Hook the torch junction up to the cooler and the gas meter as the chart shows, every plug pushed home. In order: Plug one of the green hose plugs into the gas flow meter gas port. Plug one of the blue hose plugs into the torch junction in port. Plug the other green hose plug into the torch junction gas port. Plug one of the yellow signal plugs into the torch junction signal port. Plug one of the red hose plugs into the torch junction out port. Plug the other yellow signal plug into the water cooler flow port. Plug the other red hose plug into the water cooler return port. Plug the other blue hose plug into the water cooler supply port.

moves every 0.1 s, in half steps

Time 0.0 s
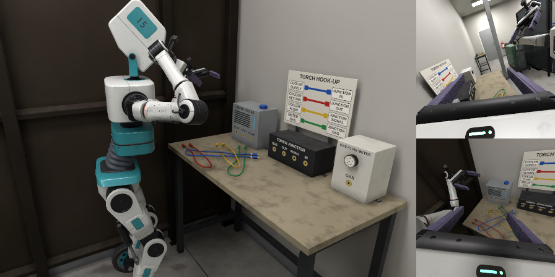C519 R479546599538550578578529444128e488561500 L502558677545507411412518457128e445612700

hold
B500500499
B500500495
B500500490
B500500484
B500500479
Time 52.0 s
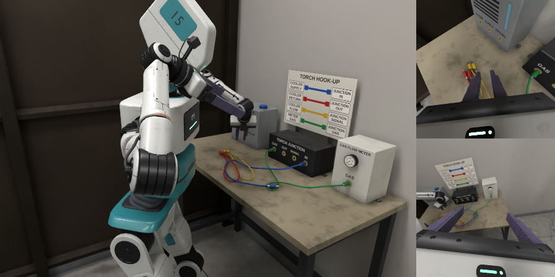C519 R519546470573550547537529412128e475561380 L545632637499580560600500501028e495552645

L453514511502466501500
L466518512502472501500
L477518508502480499500
L489516505500488500500
L497510503500494500500
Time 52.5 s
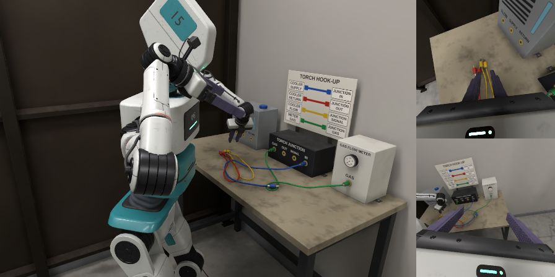C519 R519546470573550547537529412128e475561380 L537636639485579560597500524028e495553645

hold
L500502500
hold
L500500500
hold
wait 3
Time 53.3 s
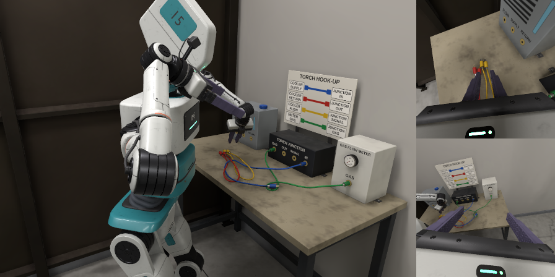C519 R519546470573550547537529412128e475561380 L536636639485579559597500525028e495554645

L502500499
hold
hold
hold
L497506511498500501506
L497516528
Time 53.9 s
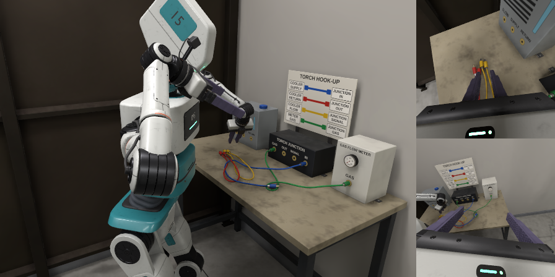C519 R519546470573550547537529412128e475561380 L536637640485579559597500525028e495553645

L496526551496498499500
L493534573493496498500
L491538586493494496500
L491544586493496496500
L493552577493496498500
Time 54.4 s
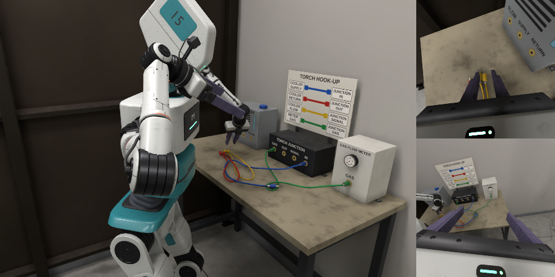C519 R519546470573550547537529412128e475561380 L534647659484583554596500528034e491543643

L493556564493496498500
L494550539
L495538520
L498522507
L499510502
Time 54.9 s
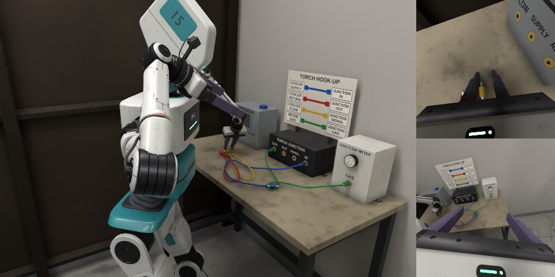C519 R519546470573550547537529412128e475561380 L533658669483584551595500530034e492548644

L495504497
L492502492
L494500485
L496500478
L488500479
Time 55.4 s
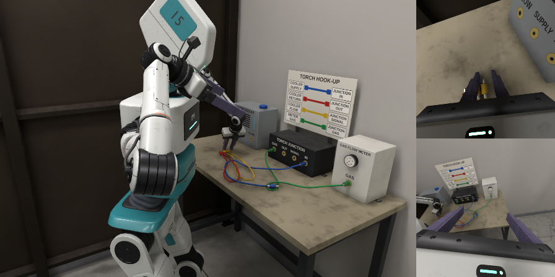C519 R519546470573550547537529412128e475561380 L531658666484584551595500530034e492547644

L479500483
L486500487
L503500489
L517500479
L518502470
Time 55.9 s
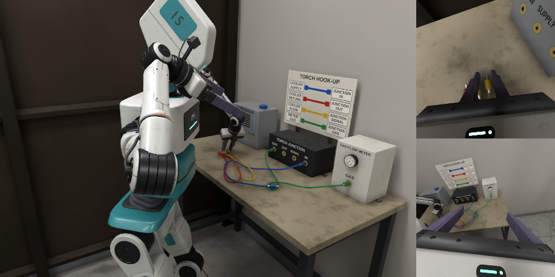C519 R519546470573550547537529412128e475561380 L530658662484584551595500530034e492547644

L514502469
L509500473
L504500484
hold
hold
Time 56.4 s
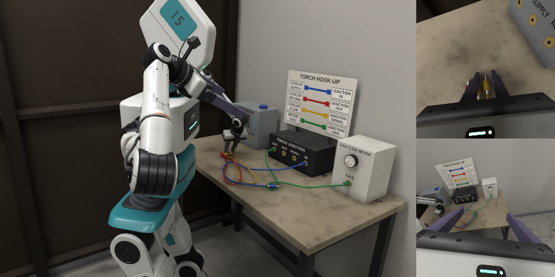C519 R519546470573550547537529412128e475561380 L532658657484584551595500530034e493551645

L500500500500500500466
hold
hold
hold
hold
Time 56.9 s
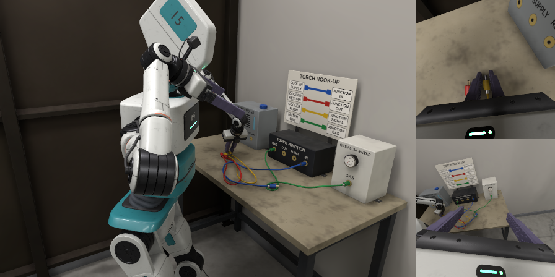C519 R519546470573550547537529412128e475561380 L532658657484584551595500530011e493551645

hold
hold
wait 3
L508500506500504500500
L517498510500508500500
L522500512500510500500
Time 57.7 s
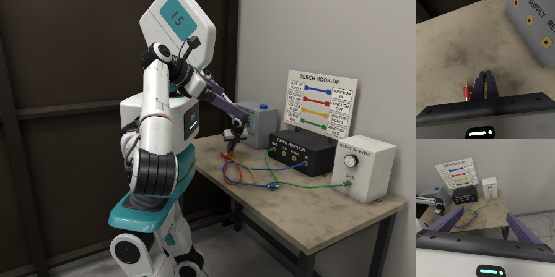C519 R519546470573550547537529412128e475561380 L534658658485584552596500527007e493551645

L522500512500510500500
L515502508499508498500
L507502504499504498527
L502500501500502500500
hold
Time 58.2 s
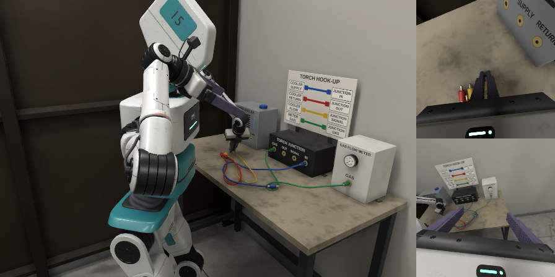C519 R519546470573550547537529412128e475561380 L538658660488584552598500522007e493552645

hold
hold
hold
hold
hold
L504500486498500501494
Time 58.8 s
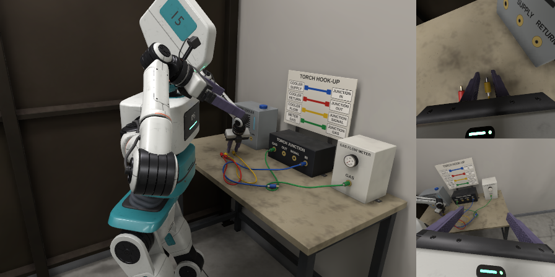C519 R519546470573550547537529412128e475561380 L538659660488584552598500522034e493552645

L508500471498502499500
L508502462496502499500
L508502462496502499500
L506502471
L502502485
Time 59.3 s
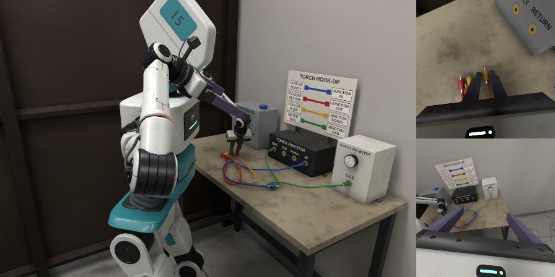C519 R519546470573550547537529412128e475561380 L540659651490586550598500520028e494555646

L501500496
hold
hold
L500500500498500501472
hold
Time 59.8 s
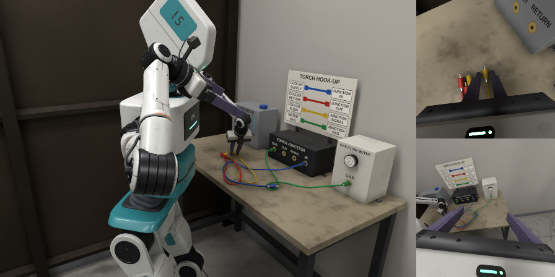C519 R519546470573550547537529412128e475561380 L540659650490586549598500520027e494556646

hold
hold
hold
hold
L500486500500502500500
L501470498500506500500
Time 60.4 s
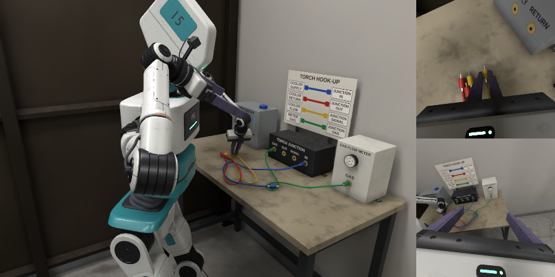C519 R519546470573550547537529412128e475561380 L540657650490586550598500519016e494554646

L513452486500516500500
L527444472500526500500
L542448457500534500500
L551460446500536500500
L558470440500536500500
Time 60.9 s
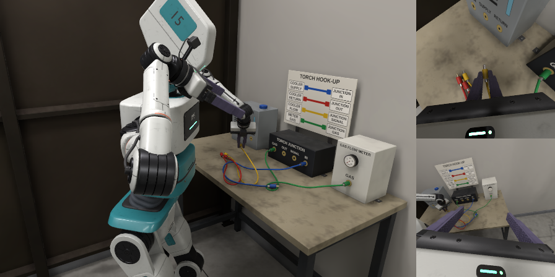C519 R519546470573550547537529412128e475561380 L550644640504586550600500491016e493550645

L559478438500536500500
L561484435500538500500
L562486433500538500500
L563490435500536500500
L563494435499536498500e531634479
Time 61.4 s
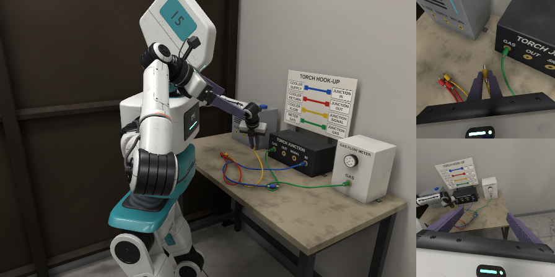C519 R519546470573550547537529412128e475561380 L567640622520587545591501458016e499577646

L562496433499536498500e541600468
L564498432502538499500
L564502434502538499500
L564504434499536498500
L565508436498536499500
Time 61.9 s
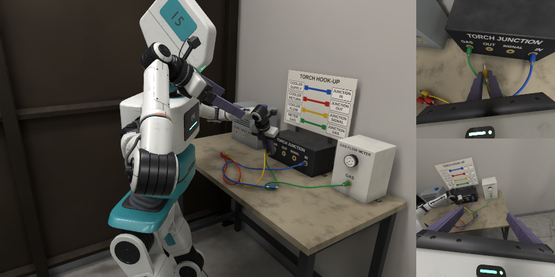C519 R519546470573550547537529412128e475561380 L584640605535587536571501430016e511598636

L566512440500536500500
L562518453499534498500
L554522470499528498500
L538520487498520499500
L525514499498510499500
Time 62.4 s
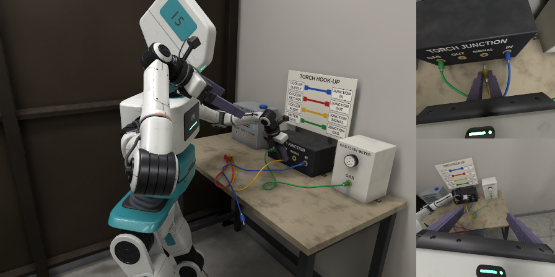C519 R519546470573550547537529412128e475561380 L598645596542587526551501414016e517602630

L511508503499504498500
L505504503
L502502501500500500500
hold
hold
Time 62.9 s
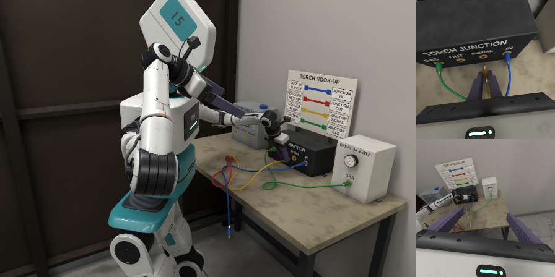C519 R519546470573550547537529412128e475561380 L600646596543587526551500414016e517602630

hold
hold
hold
hold
L515500508497500503500
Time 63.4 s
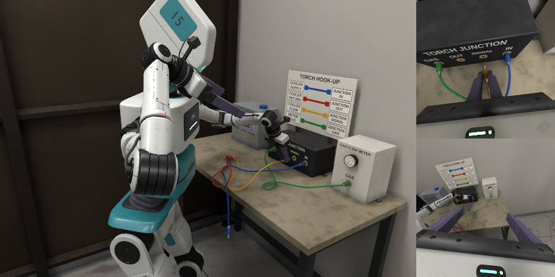C519 R519546470573550547537529412128e475561380 L600646597543587525551500414016e517602630

L530500517495502505500
L532498518497502505500
L525500516
L517504510
L507506504
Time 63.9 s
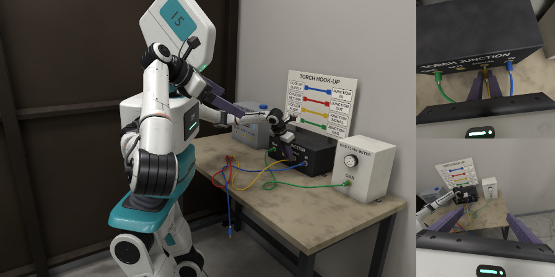C519 R519546469573550547537529412128e475561380 L606647600540589523550500413016e520602628

L510502506
L510498506
hold
L507498504
hold
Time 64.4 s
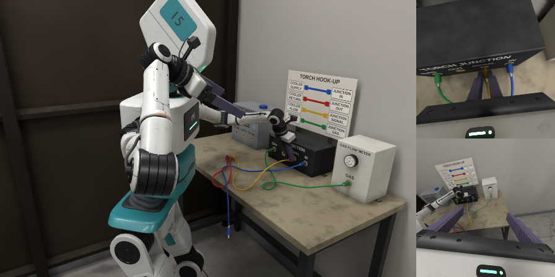C519 R519546470573550547537529412128e475561380 L607647601540589523550500413016e520602628

hold
hold
hold
hold
L520498511498498501500
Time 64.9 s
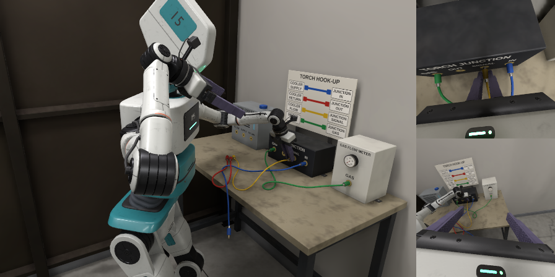C519 R519546470573550547537529412128e475561380 L607647601540589523550500413016e520602628

L532498518499500502500
L535500519500500500500
L527500515
L515500508
L500500500
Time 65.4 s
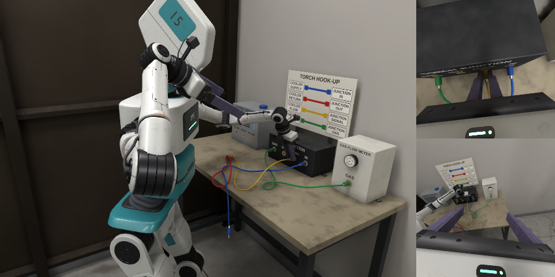C519 R518546469573549547537529412128e475561380 L609646602536591522550501413016e523602626

L498500499
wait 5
L498498499
hold
hold
L497498497500500500512
hold
hold
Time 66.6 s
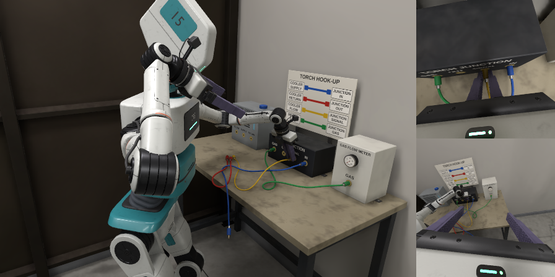C519 R519546470573550547537529412128e475561380 L609647602539589523550500414016e521602627

hold
hold
hold
L499500502
L494488500
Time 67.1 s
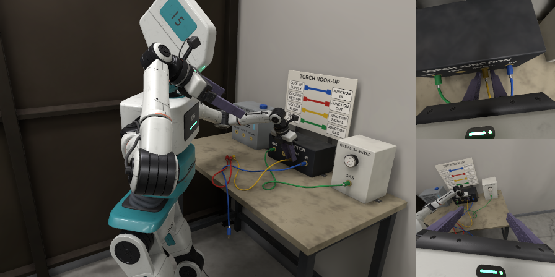C519 R519546470573550547537529412128e475561380 L608646601539589523550500413028e521602627

L484472494500498500500
L463454496498488501500
L442444500498476501500
L418450511499468502500
L403464523499464502500e469464538
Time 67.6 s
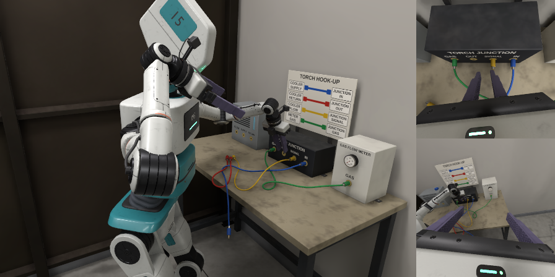C519 R519546469573550547537529412128e475561380 L593634602534590528565499424028e519598631

L397478531499464502500e458442549
L393484532497464505500e452438549
L391486533497464505500
L393488532497464505500
L391492535497462503500
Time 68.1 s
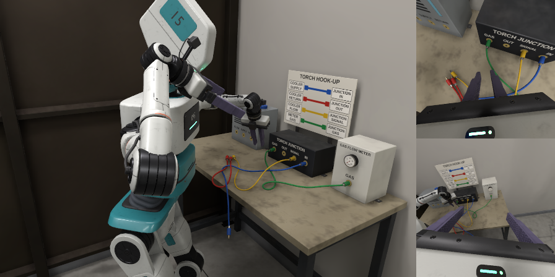C519 R519546470573550547537529412128e475561380 L565629610522591536586498450028e505582643

L391492535497462503500
L393494534497464505500
L395498534497464505500
L405506531497468503500
L422514526497472503500
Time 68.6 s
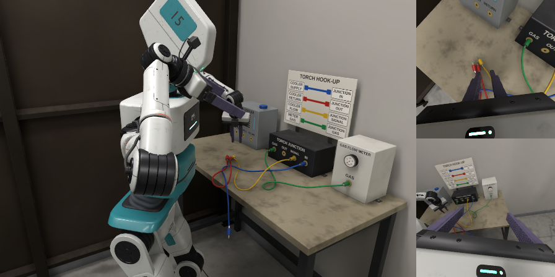C519 R519546469573550547537529412128e475561380 L537629619509592539598499479028e484547645

L451518518497480503500
L476520511499490502500
L491514507
L497508503500498500500
L501502502
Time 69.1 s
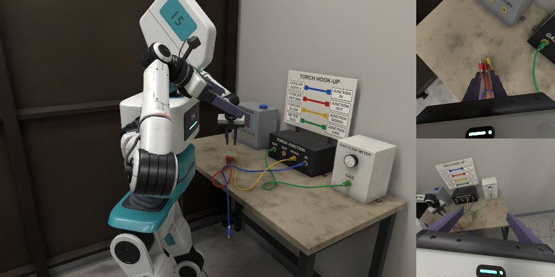C519 R519546470573550547537529412128e475561380 L532633621506592539599500487028e479542644

hold
hold
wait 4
L502502499
hold
L501500502
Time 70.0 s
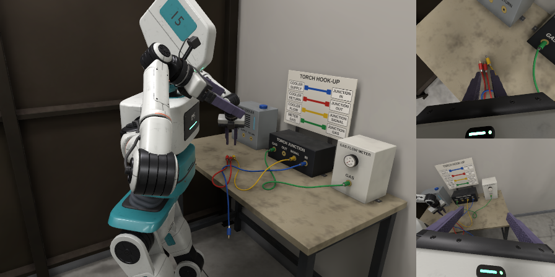C519 R519546470573550547537529412128e475561380 L533633621506592539599500487028e480543644

hold
L500502500500500500490
L501512496502498501500
L502526491504496501500
L501546483508494498500
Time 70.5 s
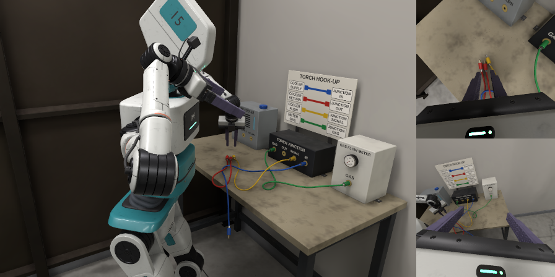C519 R519546470573550547537529412128e475561380 L533636620505591540599500488020e483546645

L501566475510494499500
L500576479510492499500
L500574492510492499500
L499558502508496500500
L500538508
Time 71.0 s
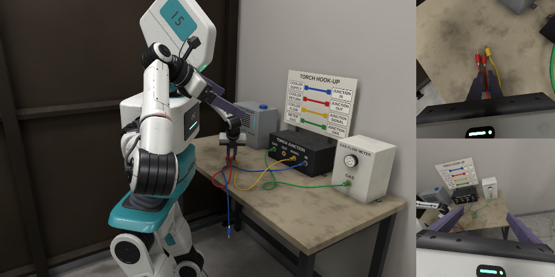C519 R519546470573550547537529412128e475561380 L533654617502588548600501494018e497571647

L500520506
L503508503
L508504500
L512504499
L510508499
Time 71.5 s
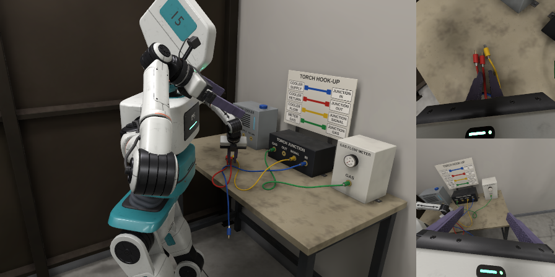C519 R519546470573550547537529412128e475561380 L535657618502587549600501494018e498573646

L504510501
L499508502
L499504502500500500532
L496502507499506498500
L493500510499510498540
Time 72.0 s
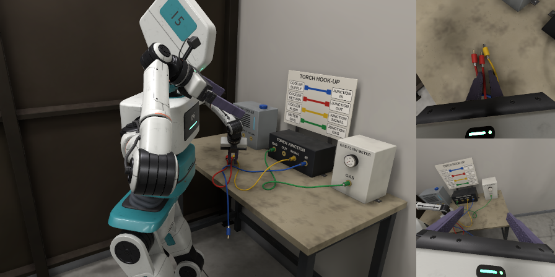C519 R519546470573550547537529412128e475561380 L535659619504587548600500492018e497573647

L490498509500508500540
L494500508500504500540
L496500507500500500535
L499500502
hold
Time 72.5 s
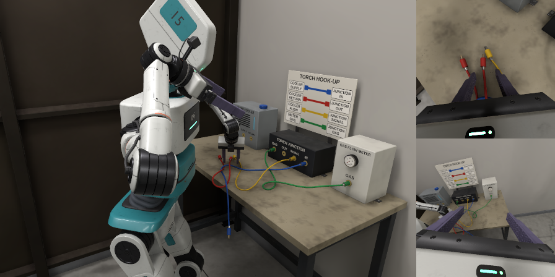C519 R519546470573550547537529412128e475561380 L533659620506587548599500489058e496567647

hold
hold
hold
hold
hold
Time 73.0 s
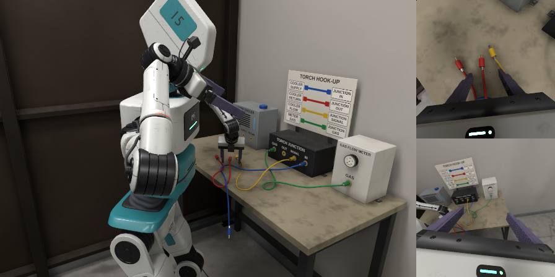C519 R519546470573550547537529412128e475561380 L533659620505587548599500489077e496567647

hold
hold
hold
L500500506502502501464
L499500513504506501460
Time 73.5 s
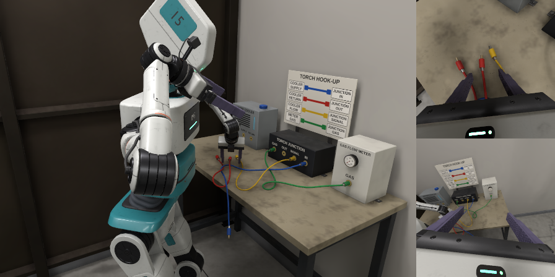C519 R519546470573550547537529412128e475561380 L533659621506587549599501488077e496567647

L498500521506506500460
L497500528508506498460
L498500530506506498470
L498500530506506498500
L498500523
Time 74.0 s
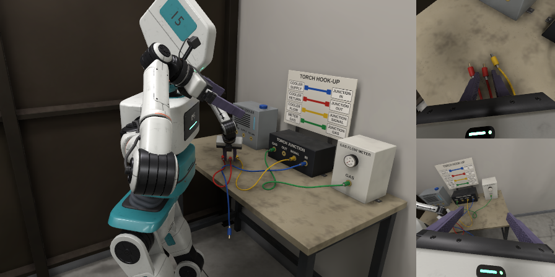C519 R519546470573550547537529412128e475561380 L533659629509584554598500482037e495561647

L498500515502502499500
hold
hold
hold
L499500498500500500473
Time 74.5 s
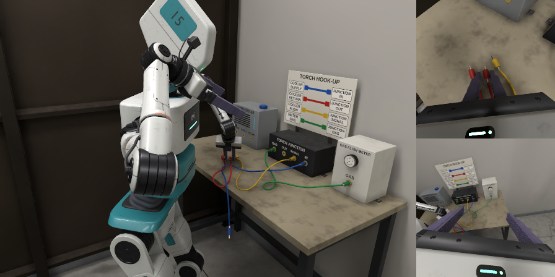C519 R519546470573550547537529412128e475561380 L532659630510584554598500482018e494559646

hold
hold
hold
hold
hold
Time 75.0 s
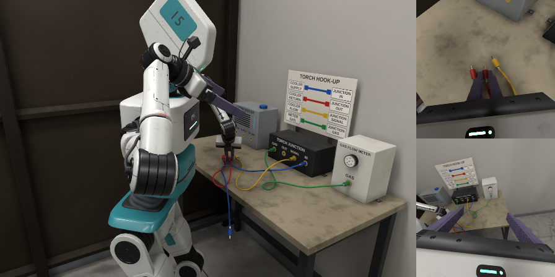C519 R519546470573550547537529412128e475561380 L532659630510584554598500482016e494560647

L505488503
L514472504500502500500
L535454507500512500500
L554442506499522502500
L561432495499528502500
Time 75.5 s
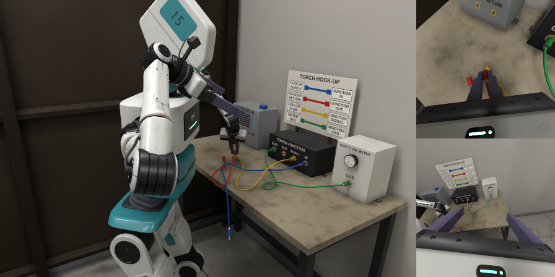C519 R519546470573550547537529412128e475561380 L541648631515584552596501471016e492552646

L562430478498530501500
L559438465498532501500
L558450456498534501500
L564466455498534501500e513542509
L575480456498534501500
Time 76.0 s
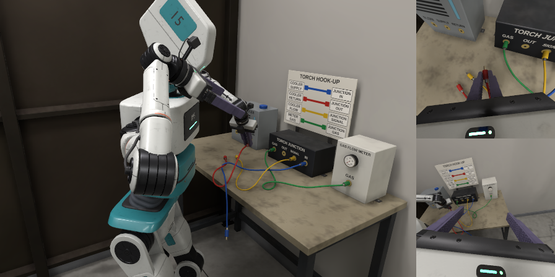C519 R519546469573550547537529412128e475561380 L558634620529585544582501443016e491553646

L584496460498534501500
L592510464498534501500
L593522468498534499500
L588534473498534499500
L576540483499530498500
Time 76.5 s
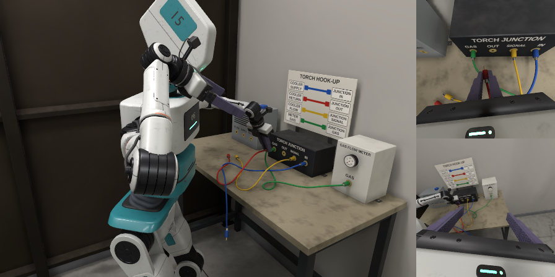C519 R519546470573550547537529412128e475561380 L582639612539587531561501420016e501581645

L560540493499526498500
L542530501499518498500
L524520504500510500500
L513510503
L507504502499502498500
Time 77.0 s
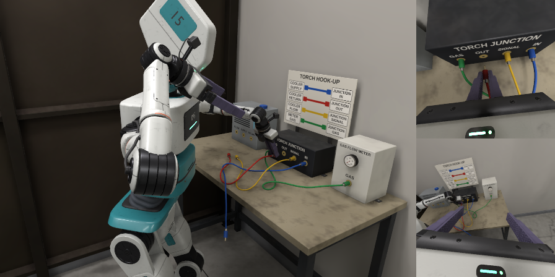C519 R519546470573550547537529412128e475561380 L590646612543587526551500414016e503588643

hold
hold
hold
hold
L515500510501500502500
L532498518
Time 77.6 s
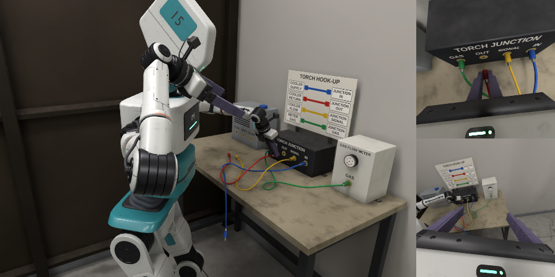C519 R519546470573550547537529412128e475561380 L591646613543586526551500414016e503588642

L535498519
L527500515
L515504508
L507506504
L508504506
